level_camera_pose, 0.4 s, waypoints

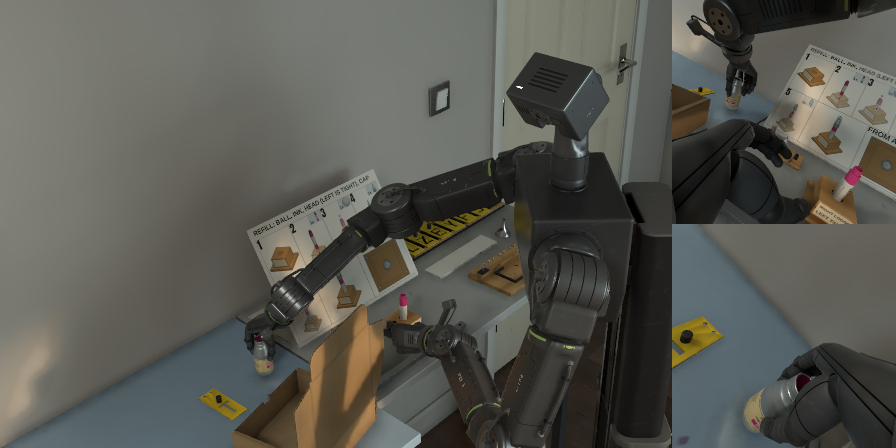R -237 1181 1551, 0 100 0, -78 0 62, 33, tips 13 17 105, 18 62 106, 3 62 106, -10 56 102, -23 57 92. L 85 1139 1562, 7 47 88, 100 0 -7, 43, tips 12 -12 105, 20 -67 105, 5 -67 105, -8 -34 55, -18 -33 50. Base. Camera 1245, -3 49 87, 100 6 0
R441795638500600500422500562033t500500500i500500500m500500500r500500500l500500500 L521785640507547588600500493043t500500500i500500500m500500500r500500500l500500500 B500500500

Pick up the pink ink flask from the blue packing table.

R451782641495599489414501552018t502525493i500484496m501490497
